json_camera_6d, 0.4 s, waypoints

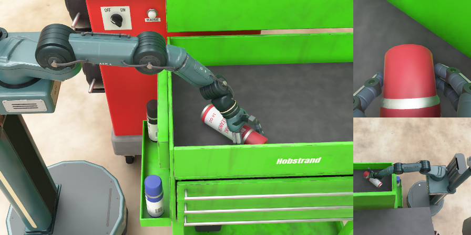R 242 78 1234, 58 73 35, -65 68 -35, 59, tips 0 -41 122, 10 33 123, -10 33 123. Camera 1856, -1 -64 -77
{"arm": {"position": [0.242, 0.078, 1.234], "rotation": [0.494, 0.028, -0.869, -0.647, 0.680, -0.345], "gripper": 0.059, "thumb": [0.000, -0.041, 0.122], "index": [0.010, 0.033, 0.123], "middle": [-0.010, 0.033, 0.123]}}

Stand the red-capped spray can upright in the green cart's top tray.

{"arm": {"position": [0.229, 0.040, 1.202], "rotation": [0.499, 0.021, -0.867, -0.638, 0.686, -0.350], "gripper": 0.044, "thumb": [0.000, -0.030, 0.122], "index": [0.010, 0.022, 0.122], "middle": [-0.010, 0.023, 0.122]}}
